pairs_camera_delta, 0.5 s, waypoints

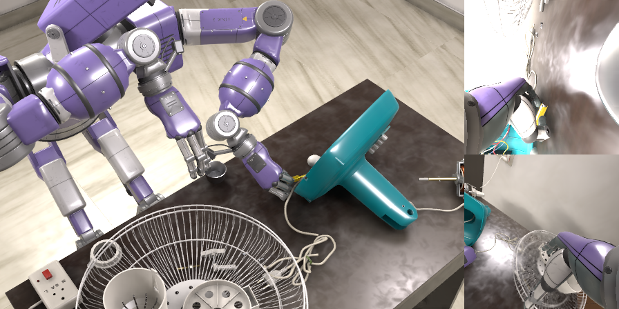R -88 -9 1187, 3 68 73, 61 56 -55, 96, tips 15 -12 123, 21 106 124, 4 106 125, -13 107 122. L 131 76 1487, 65 32 69, -35 -68 65, 12, tips 17 -28 106, 18 -66 108, 6 -43 75, -10 -40 66. Camera 1143, -3 -68 -73

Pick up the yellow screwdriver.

R: position x=+0 y=+0 z=+0 | L: position x=+0 y=-1 z=+0 grip=-9 thumb thumb_x=+0 thumb_y=-5 thumb_z=+0 index index_x=+0 index_y=+8 index_z=+0 middle middle_x=+0 middle_y=+0 middle_z=-1 ring ring_x=+0 ring_y=+0 ring_z=+1
